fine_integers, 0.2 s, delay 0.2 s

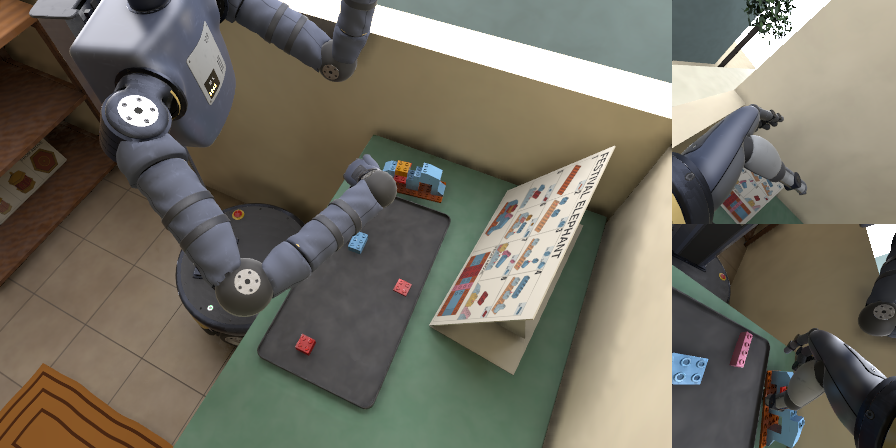R 460 -70 878, 32 37 -87, -76 65 0, 51, tips 15 2 124, 15 91 125, 6 43 74, -10 40 66, -21 39 59. L 600 9 1360, 30 -95 -1, -95 -30 5, 96, tips 15 12 123, 21 -106 124, 4 -106 125, -13 -107 122, -28 -104 102. Camera 520 -726 1785, -12 51 -85, 99 14 -5
45982,-6985,87848,-11100,24224,2878,5051,1470,190,12413,1529,9145,12545,626,4336,7410,-980,3990,6615,-2146,3867,5908,60025,890,135970,14525,-10154,13893,9600,1508,1200,12308,2110,-10569,12422,397,-10624,12529,-1255,-10686,12156,-2816,-10440,10220

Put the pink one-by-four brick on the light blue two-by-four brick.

42805,-8787,86065,-14431,22724,3717,5049,1488,242,12400,1532,9164,12544,627,4338,7421,-984,3981,6617,-2049,3869,5892,60033,903,135964,14525,-10153,13895,9600,1508,1200,12309,2110,-10569,12422,397,-10624,12529,-1255,-10686,12156,-2816,-10440,10220
